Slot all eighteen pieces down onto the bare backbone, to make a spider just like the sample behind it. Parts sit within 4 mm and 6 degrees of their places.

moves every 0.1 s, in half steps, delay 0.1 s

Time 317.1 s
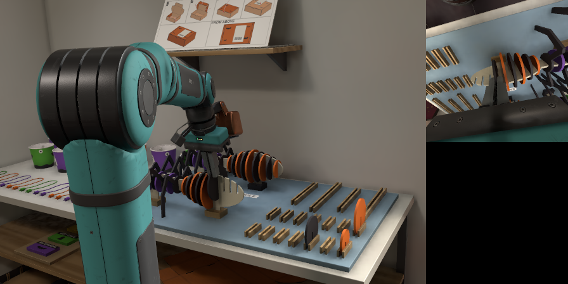C513 R496588530514597521416500554004

R501518497
R502508496
hold
hold
hold
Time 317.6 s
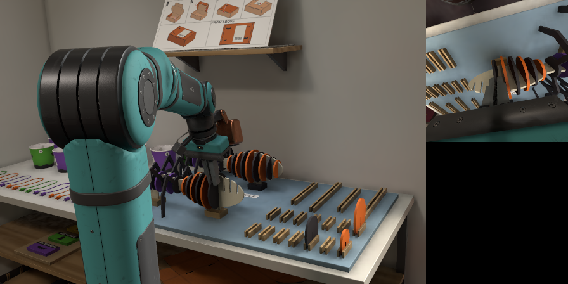C513 R496593530514597522416500554004

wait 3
R502498496500500500510
R502498496500500500509
hold
hold
R499490498
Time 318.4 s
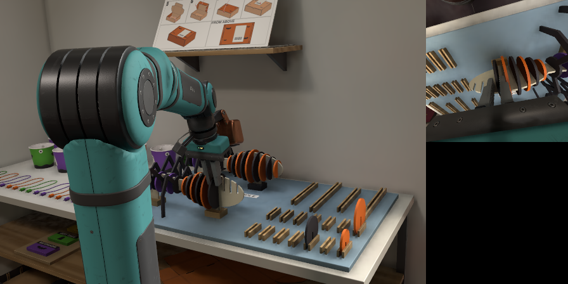C513 R497593530514597522416500554013

R499474498
R499450498
R501422497
R510412493
R528420488
